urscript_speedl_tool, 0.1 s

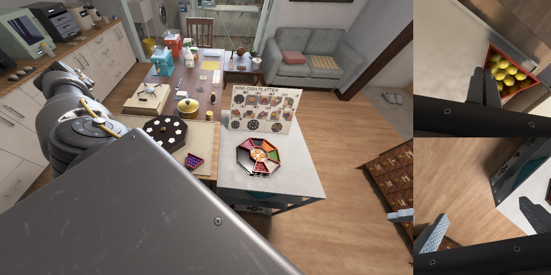R 525 404 3, 0 100 0, -75 0 66, 110. L -621 604 578, 0 100 0, -29 0 96, 2. Base. Head 41 54. Camera 768, 0 81 59, 100 0 0

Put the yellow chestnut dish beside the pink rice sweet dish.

speedl(in_tool([0.000, 0.000, 0.000, 0.00, 0.00, 0.00]), a=5) # right
rq_move(0) # right
speedl(in_tool([-0.143, -0.042, -0.091, 0.00, 0.00, 0.00]), a=5) # left
rq_move(255) # left
set_base([0.000, 0.000, 0.00])
set_head([0.00, 0.00])
